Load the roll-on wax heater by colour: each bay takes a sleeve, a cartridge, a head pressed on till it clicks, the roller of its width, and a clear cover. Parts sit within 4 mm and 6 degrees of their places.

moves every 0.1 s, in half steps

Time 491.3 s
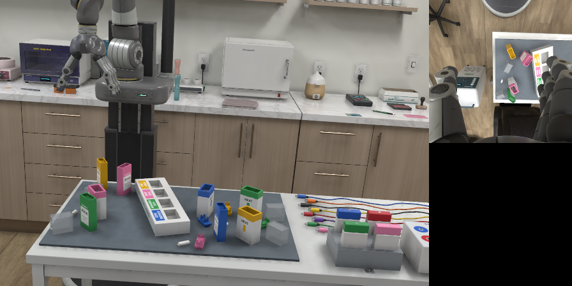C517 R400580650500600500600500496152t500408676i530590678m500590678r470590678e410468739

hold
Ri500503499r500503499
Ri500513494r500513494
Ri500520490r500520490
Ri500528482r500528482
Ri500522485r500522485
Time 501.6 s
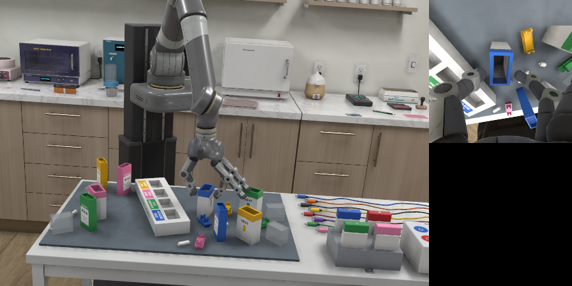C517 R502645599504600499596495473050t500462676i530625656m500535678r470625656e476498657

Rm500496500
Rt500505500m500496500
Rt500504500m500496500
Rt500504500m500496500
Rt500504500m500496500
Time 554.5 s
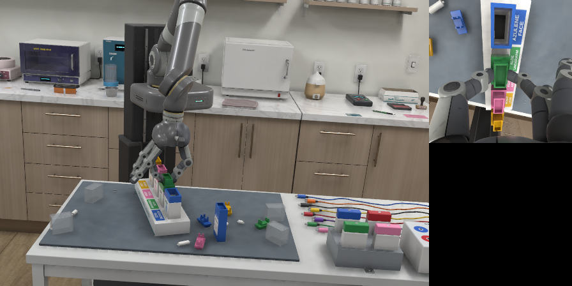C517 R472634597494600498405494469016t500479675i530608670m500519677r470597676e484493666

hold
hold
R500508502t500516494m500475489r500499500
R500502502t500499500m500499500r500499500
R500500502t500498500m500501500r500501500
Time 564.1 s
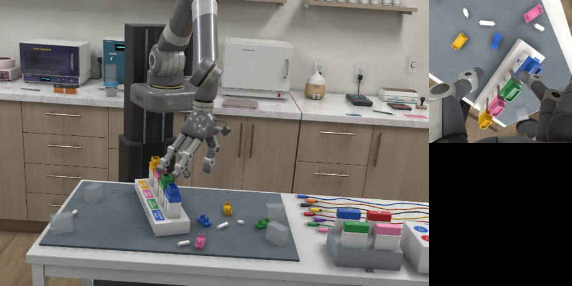C517 R497624591496600495437494422062t500456676i530625657m500542678r470624658e487492669

R561526541502448498500
R559526541502448498500
R559528541502446500500
R561534541500448500500
R559544541502450498500
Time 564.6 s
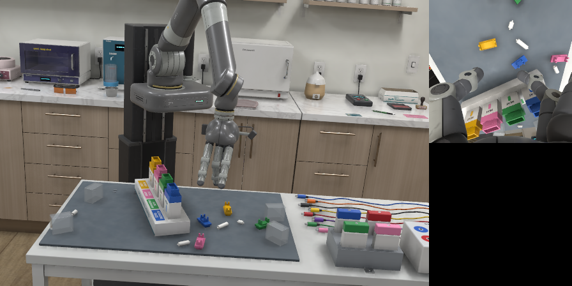C517 R514633602499600495484495401062t500456676i530624657m500542678r470625657e490492670

R549562534502456498500
R540578527500464500500
R525576516500478500500
R509558507500492498500
R502530502500498498500
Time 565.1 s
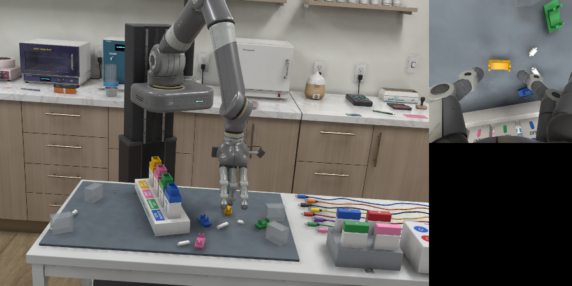C517 R521650607500600496507496400062t500456676i530624657m500542678r470625657e495501663

hold
R500500500
hold
R498504500
R498522500
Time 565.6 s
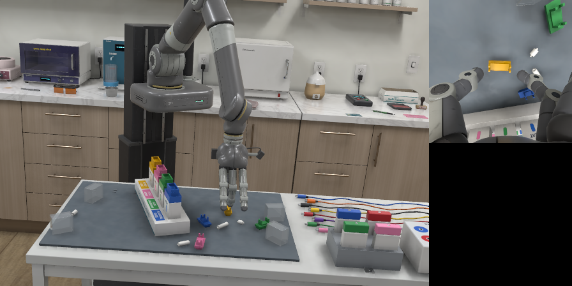C517 R521652607500600496508496400062t500456676i530624657m500542678r470625657e495502662

R500540500
R500538500
R500522500
R498508500
hold
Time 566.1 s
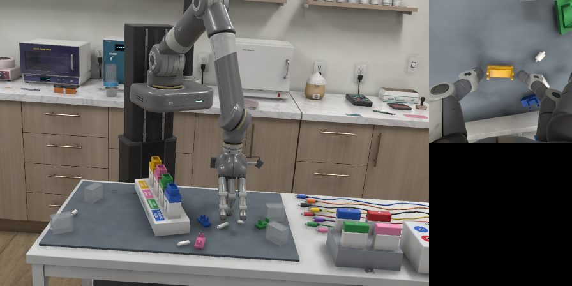C517 R521658607500600496507496400062t500456676i530624657m500542678r470625657e497507659

hold
hold
Rt500504500m500496500
Rt500505500m500495500
Rt500505500m500495500
Rt500505500m500495500
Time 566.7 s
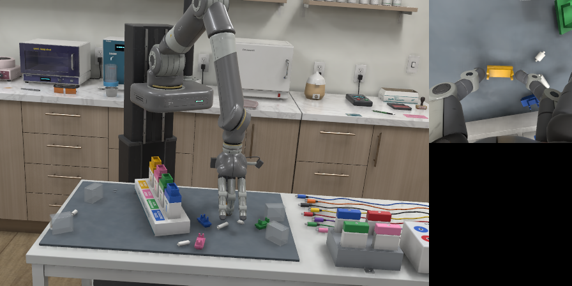C517 R521659607500600496507496400055t500460676i530624657m500538678r470625657e497507659

Rt500505500m500495500
Rt500505500m500495500
Rt500505500m500495500
Rt500501500m500499500
Rt500505499i500499501m500492498r500498502
Rt500511497i500495504m500483495r500493506
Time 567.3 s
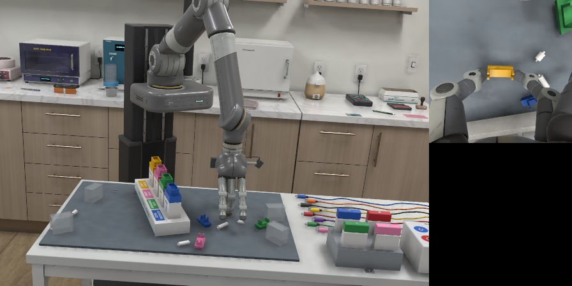C517 R521658607500600496507496400045t500464676i530624657m500533678r470624657e497507659

R500498500t500515496i500492507m500477493
R500490500i500492506r500493506
R498478502t500516496i500492506m500478494r500492506
R485460507i500492506r500492506
R469448513500496500500i500492505r500492506
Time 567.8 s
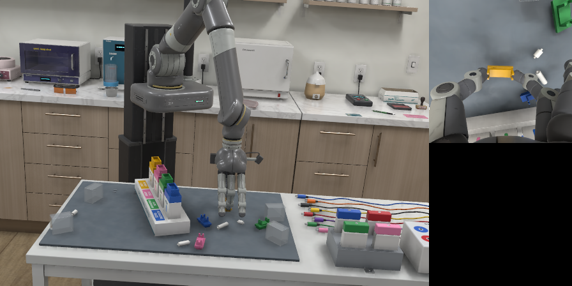C517 R520654608500600496508496400042t500466676i530613666m500532678r470613667e495503661

R448444524500494500500t500515496i500492505m500477493r500492505
R431444528500492500500i500492505
R423446532502492500500i500492505r500498501
R421450533502492500500i500493504r500496502
R419452535502490500500i500496502r500495503
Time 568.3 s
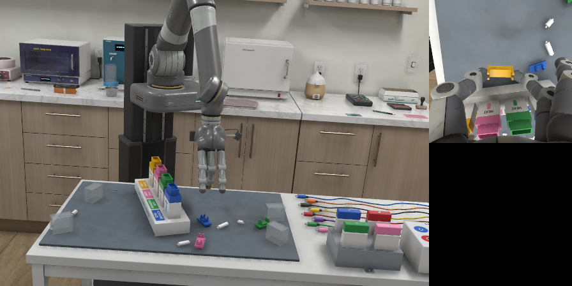C517 R501638616501600496515495401042t500466676i530601674m500532678r470606671e481488671

R419454535502490502500
R419454533502492502500i500498501r500496502
R421454533502492500500
R419454533500490500500
R417456535500490502500i500498500r500498500
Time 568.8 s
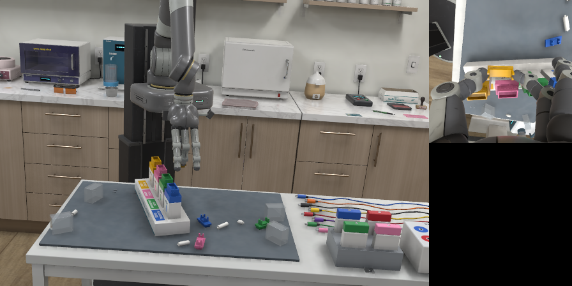C517 R479625626502600495524495403042t500466676i530598675m500532678r470599675e466476686

R417464535502490502500
R421476533502490500500i500498500r500497501
R440504525502494500500i500498501r500497501
R465526515502498502500
R488522503
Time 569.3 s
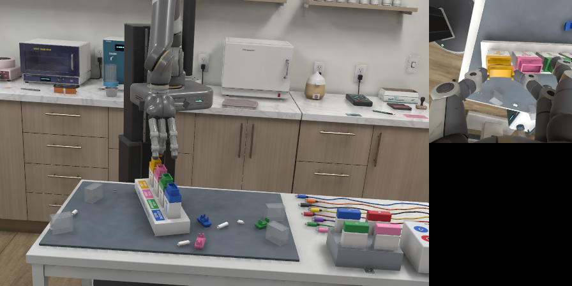C517 R461623634502600496531496405042t500466676i530595676m500532678r470595676e458473693

R498508500
hold
hold
R498502500t500518494i500501499m500472490r500501500
R496506500498498500500t500528489i500503499m500458481r500503499
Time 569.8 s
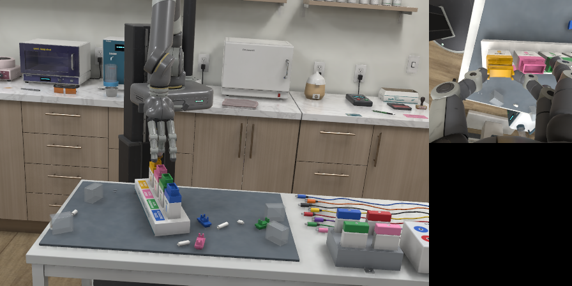C517 R460624634501600496531496405042t500466676i530595676m500532678r470595676e459473692

R496508502t500532487i500502499m500452476r500501500
R498510502t500533487i500501500m500451476
R500514500i500498501r500498501
R500516500
R500516500
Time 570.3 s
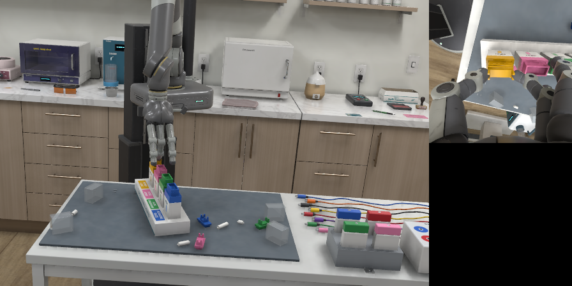C517 R460627634501600496532495405041t500468675i530596676m500532678r470595676e458474690

R500514500
R500520500
R500524500
R500524500
hold
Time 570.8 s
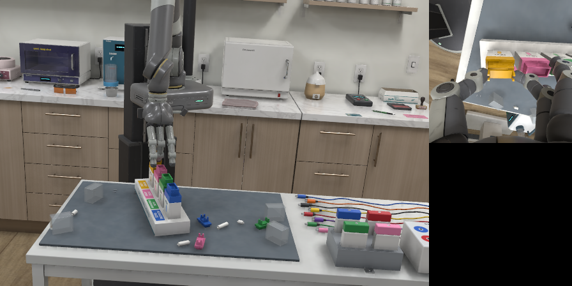C517 R460628634501600495532495405041t500468675i530595676m500532677r470595676e458475688

hold
R500510500t500524492m500461485
R500502500t500508498m500486497
R500500500t500499500m500500501
Rt500498500m500502500
R500500500t500497500m500502500
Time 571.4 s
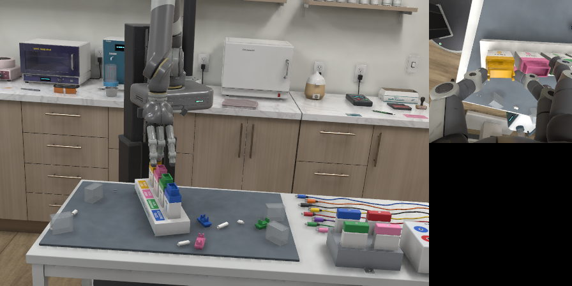C517 R460628634501600495532495405045t500466675i530595676m500534678r470595676e458475689

R500494500t500497500m500503500
R500478500t500494500i500514492m500504500r500514492
R502460500i500519489m500504500r500519489
R509442491t500496501i500523485r500520488
R520438478500498500500i500517488m500501500r500517488
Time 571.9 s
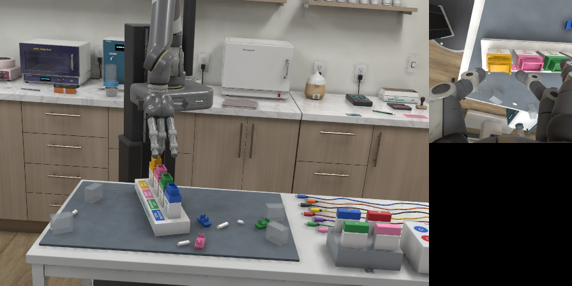C517 R460622634501600495532495405055t500460675i530609669m500538678r470609669e459472696

R538466455500494500500i500511491r500512491
R555504438500492500500i500507495
R562534431502492500500r500504496
R560548433500492500500r500502498
R556552436498492498500
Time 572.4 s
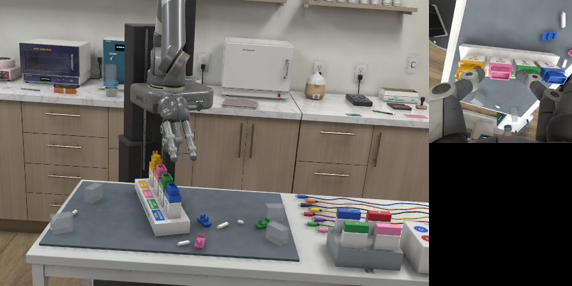C517 R473620619501600496537496407057t500459676i530625657m500539678r470623658e463477684

R555554438498492498500
R556556436498492500500
R558554437496492500500
R558554437496492498500
R556554436498492498500
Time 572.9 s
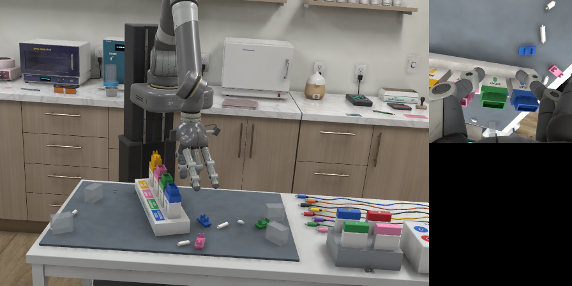C517 R490636600502600496545495411057t500459676i530624657m500539678r470625657e471491664

R554554436498492498500
R553554440496492500500
R542548455496494500500
R527538470498496498500
R511520483498498498500
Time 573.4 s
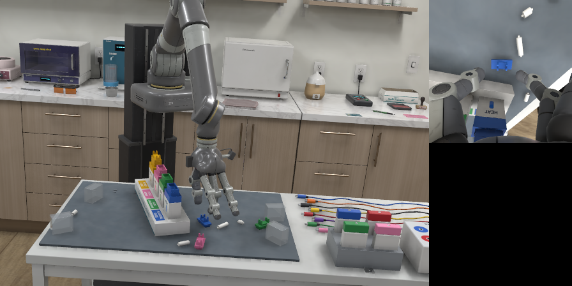C517 R502650586503600496550495414057t500459676i530624657m500539678r470625657e479507651

hold
hold
hold
R498520500t500504500m500496500
R498538500t500505500m500495500
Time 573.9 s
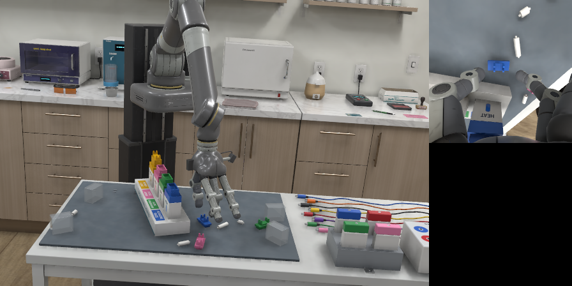C517 R503652585503600495550494414056t500459676i530624657m500538678r470625657e479509650

R500536500t500505500
R500522500t500505500m500495500
Rt500508498i500498501m500488497r500498502
Rt500502500i500500499m500498500r500500501
R500500500t500509498i500498502m500489497r500497502
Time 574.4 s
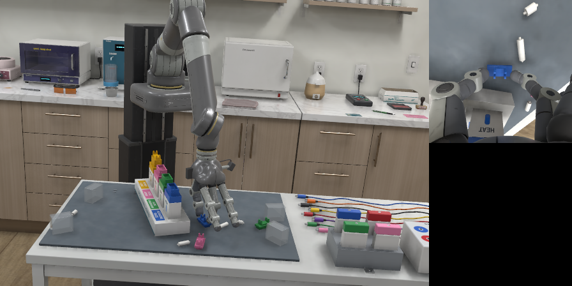C517 R503658585503600495550494414037t500467675i530623658m500528676r470624657e479512647

Rt500499501i500502498m500504502r500501499
Rt500502500m500499501
Rt500503501m500499502r500504496
hold
Rt500504500m500495500
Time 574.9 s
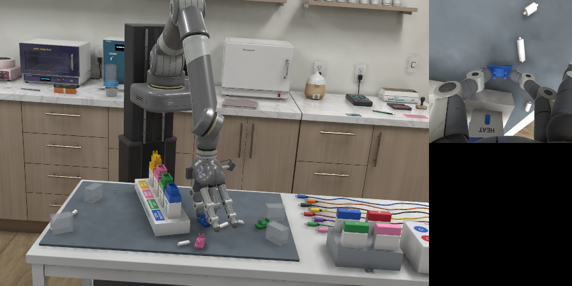C517 R503658585503600495550494414031t500471676i530620661m500526678r470621661e479512647

Rt500505500m500495500
Rt500505500m500495500
Rm500495500
Rt500505500m500495500
Rt500501500m500499500
Rt500505498i500504497m500491497r500503497
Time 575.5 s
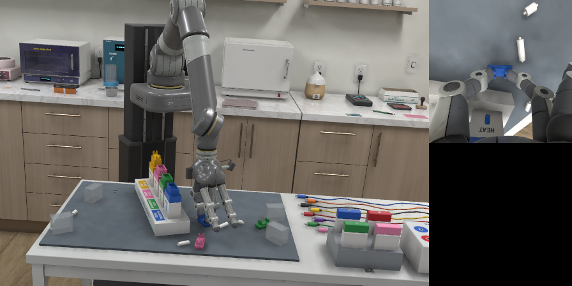C517 R503658585503600495550494414021t500476676i530619662m500520679r470620661e479512647

Rt500510496i500499500m500483493r500499500
Rt500514494i500495504m500478490r500496503
Ri500492506m500480491r500494504
R500490500t500515494i500492506m500480492r500495503
R500478500i500492506r500497502
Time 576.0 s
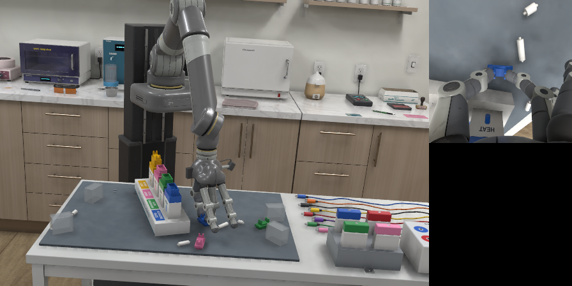C517 R503657585503600495550494414018t500477676i530614666m500518677r470608670e479511648

R500460500i500492505
R500442500i500492505
R498424500
R494414499i500494503r500503498
R482414496500504500500
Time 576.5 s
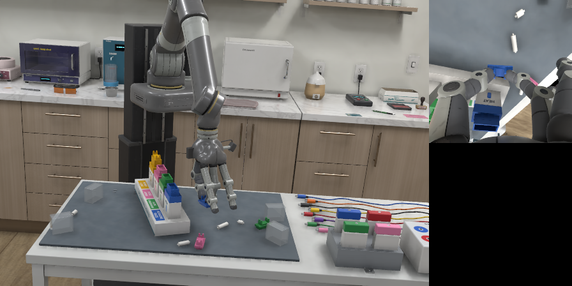C517 R502639585503600494551493414018t500477676i530604672m500518677r470605672e477501655

R469418491502508500500
R451430486502512500500i500495502m500481493
R437444481502516500500
R425458480500518500500i500495502
R426472478500518500500
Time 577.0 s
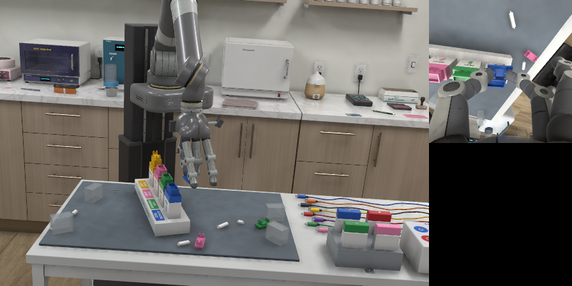C517 R488622581503600494539493408018t500477676i530597675m500518677r470605672e470492662

R441496483502514500500
R465516489500508500500
R486518497500504502500
R496506500
hold
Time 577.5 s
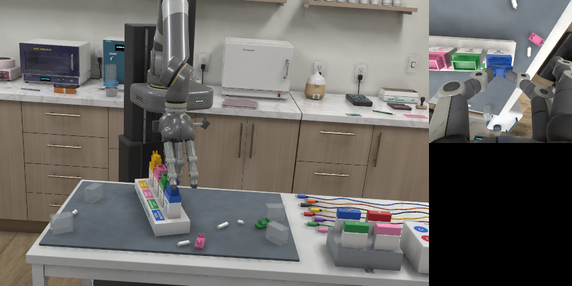C517 R479623578502600494532494406018t500477676i530595676m500518677r470605672e467494660

hold
R500502498508500503500t500519492i500501500m500476490
R500506496514500505500t500529486i500502499m500463480r500504497
R501510494510500503500t500533483i500501500m500457475
R500514498r500503498
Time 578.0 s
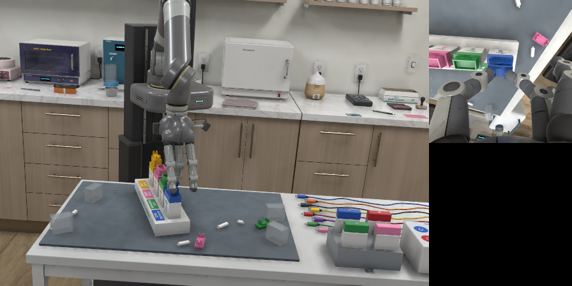C517 R478624578500600501532501405017t500477676i530596676m500517677r470605672e468497657

R500514500i500499500
R502516502
R502516500i500499500m500458476
R500514500
R500520500
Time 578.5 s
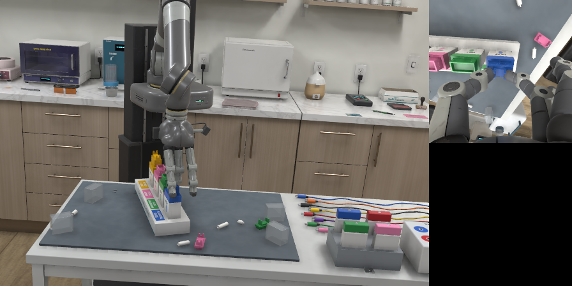C517 R478627578500600501532501405017t500477676i530595676m500517676r470605672e468499655

R500526500
Rt500532484i500499501m500457474
hold
hold
R500512502t500526489m500467483r500502499
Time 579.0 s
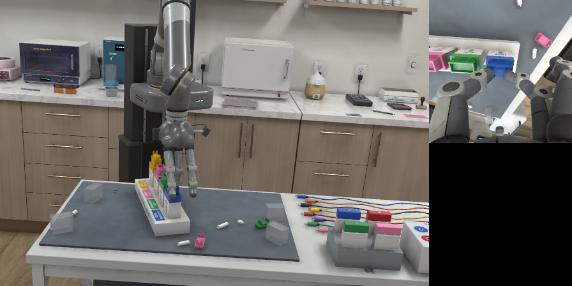C517 R478627578500600501532501405017t500476676i530594677m500516675r470605672e468499655

R500502502t500509497m500488496r500501500
R500500502t500499500i500501499m500500501
R500498502t500498500m500502500
Rt500496500m500503500
R500494500t500496500m500503500
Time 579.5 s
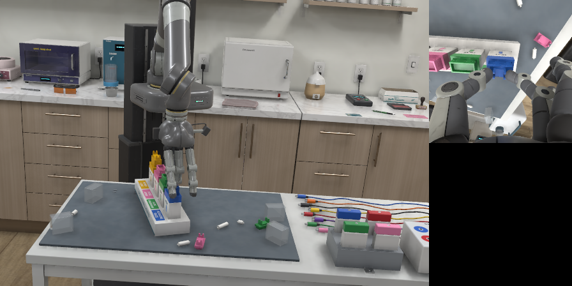C517 R478627578500600501532501405022t500474676i530595676m500519676r470605672e468499656

R500478498t500488500i500513493m500515501r500509494
R502462496500502500500t500488500i500520489m500519501r500514489
R513454485500510500500m500515501r500511492
R529460468498516500500i500515490r500508494
R542490451498524500500i500511491r500508493
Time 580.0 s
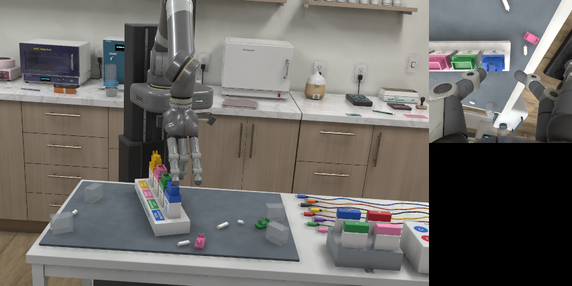C517 R482618574500600500526500403052t500461676i530615665m500536678r470618663e470497657

R551526442496530500500i500509493r500507494e527550460
R551550440496530500500i500506495
R547558444496526500500
R542564449496524500500
R540572455494522499500i500501499
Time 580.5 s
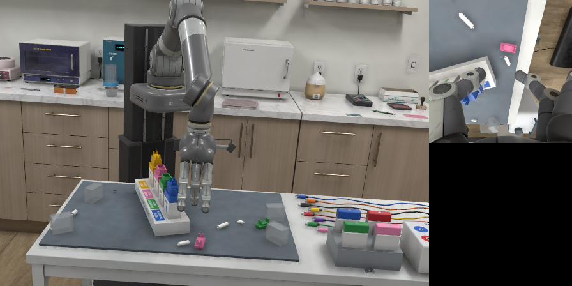C517 R496632557500600498497498400053t500460676i530623658m500537678r470624657e479514646

R531580463494520499500
R522582474496514500500
R513572485
R505556492498502500500
R500530498
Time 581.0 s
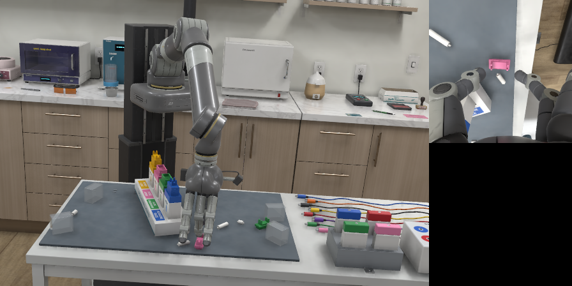C517 R500650552499600496488496401053t500460676i530623659m500537678r470624657e483531639

hold
hold
hold
R500522500
R500540500
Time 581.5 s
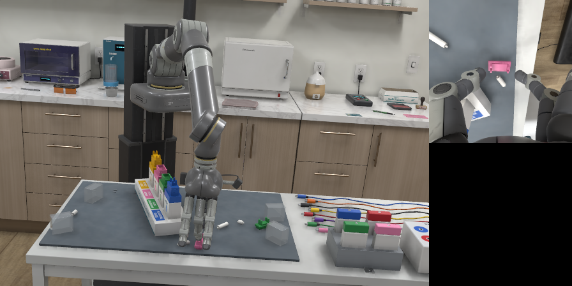C517 R500654552499600496488496401053t500460676i530623659m500537678r470624657e484533638

R500538502
R500522500
R500508500
hold
hold
Rt500505500m500496501
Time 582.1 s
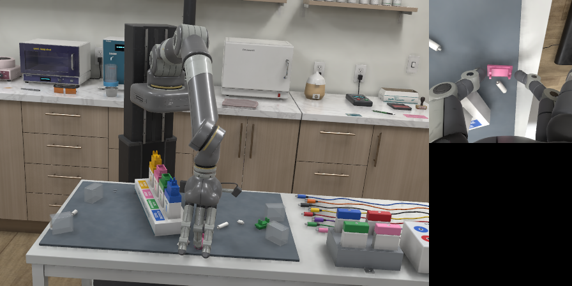C517 R500658552499600496488496401053t500460676i530623659m500537678r470624657e484536637

hold
Rt500505500m500495500
R500500500500502500500t500505500m500494500
Rt500505500m500494500
Rt500505500m500495500
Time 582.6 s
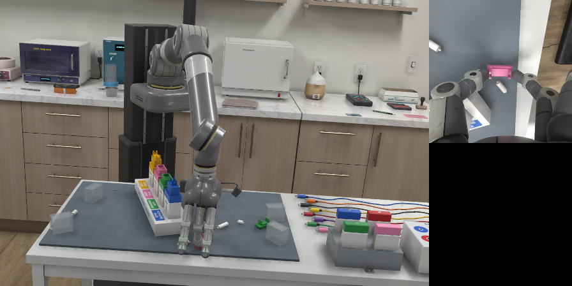C517 R500658552499600496487496401040t500467676i530623659m500530678r470624657e484536637

Rt500505500m500495500
Rt500501499m500498499
Rt500506498i500499500m500490497r500498501
Rt500511497i500496503m500482494r500495505
Rt500515495i500493506m500477492r500491507
Ri500493505r500491507
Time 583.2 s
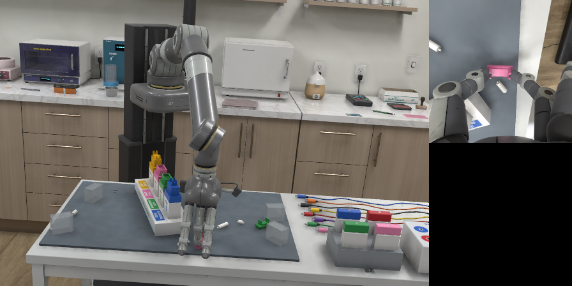C517 R500658552499600496487496401033t500470676i530616665m500526678r470618662e484536637

R500494500t500515495i500494504r500492506
R500484500i500495503r500492505
R500464502i500492505r500492505
R500442502t500514496i500492505r500493505
R500422500i500492505r500492505
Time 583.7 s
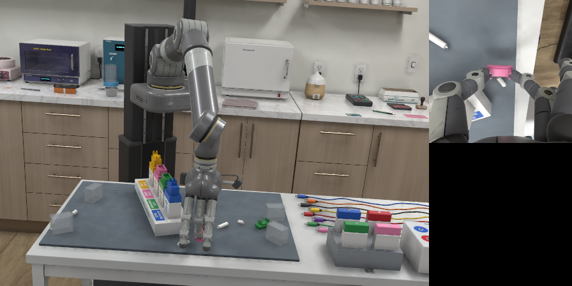C517 R500650552499600496487496401033t500470675i530606671m500526678r470607671e484531639

R500406500r500495503
R497400506500498500500i500497502r500500499
R493400513i500498501r500500499
R483412531502494500500i500499500r500498501
R469430556502488500500r500494503
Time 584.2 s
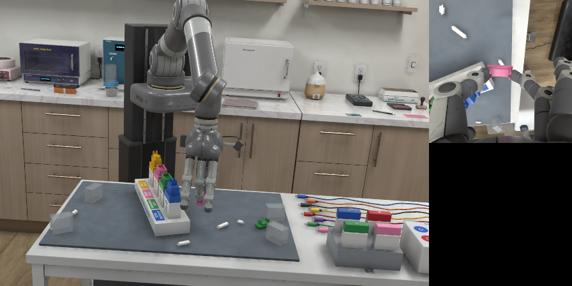C517 R498624556500600495490495401033t500470675i530600674m500526678r470602673e481513647

R458452575502484500500i500499500r500494503
R453470584500484500500i500497501r500496501
R450484588502484500500i500496501r500497501
R452492590502482500500
R450494590502482500500i500497501r500499501
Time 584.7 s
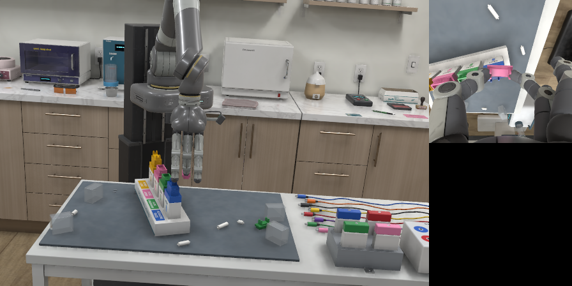C517 R486616579501600494506494400033t500470675i530596675m500526678r470595676e473492663

R450494590502482502500
R450496590502482502500
R450498590502482500500
R450504590502482500500
R450512588502482500500
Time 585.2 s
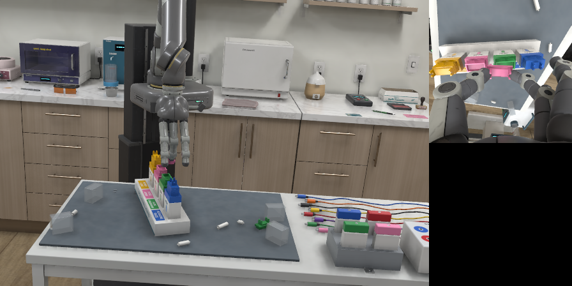C517 R472616604501600494524494403033t500470675i530594676m500526678r470595677e464479680

R462526571502486500500
R476540542502492500500
R491536517
R498518504
R500502502
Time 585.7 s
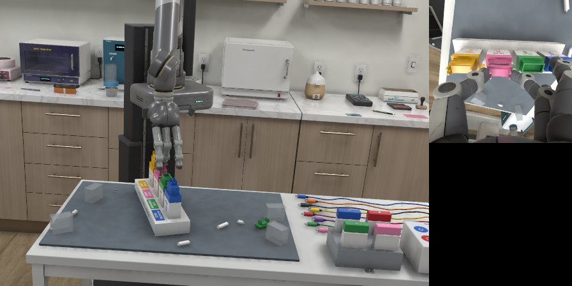C517 R466623615502600495531495405033t500470675i530594676m500526678r470595677e461478682

hold
hold
R500508500t500523492i500503499m500466486r500502499
R498516500t500532487m500454476
R498518500t500532486i500501500m500453475r500501499
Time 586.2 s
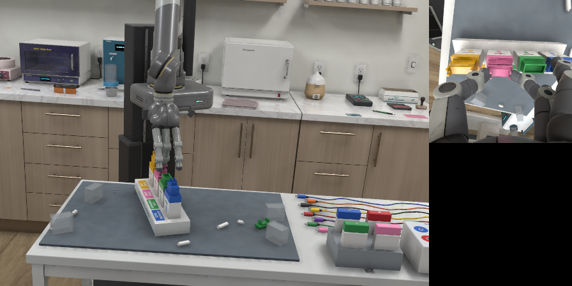C517 R466625615502600495531495405032t500471675i530596675m500526678r470596676e461479681

R500516500t500532486r500499500
R500516500i500498501
R500516500
R500520502
R500522500
